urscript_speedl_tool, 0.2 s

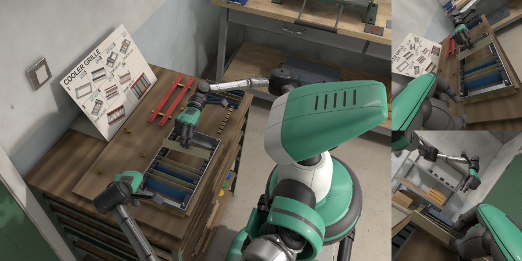R -23 981 790, -19 78 -60, -32 -63 -71, 0, tips 15 41 124, 24 53 125, 6 53 125, -10 43 56, -22 42 50. L -156 880 512, 2 100 5, -8 5 -100, 12, tips 15 -28 124, 15 -66 126, 7 -44 74, -10 -40 66, -21 -39 60. Base. Camera 1080, 1 75 66, 100 -1 0

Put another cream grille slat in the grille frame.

speedl(in_tool([-0.003, -0.001, 0.042, -0.05, 0.03, 0.01]), a=5) # right
rq_move(255) # right
set_thumb([0.000, 0.000, 0.000]) # right
set_index([0.000, 0.000, 0.000]) # right
set_middle([0.000, 0.000, 0.000]) # right
set_ring([0.000, 0.000, 0.000]) # right
set_little([0.000, 0.000, 0.000]) # right
speedl(in_tool([0.000, 0.000, 0.000, 0.00, 0.00, 0.00]), a=5) # left
rq_move(222) # left
set_thumb([0.000, 0.000, 0.000]) # left
set_index([0.000, 0.000, 0.000]) # left
set_middle([0.000, 0.000, 0.000]) # left
set_ring([0.000, 0.000, 0.000]) # left
set_little([0.000, 0.000, 0.000]) # left
set_base([0.000, 0.000, 0.00])
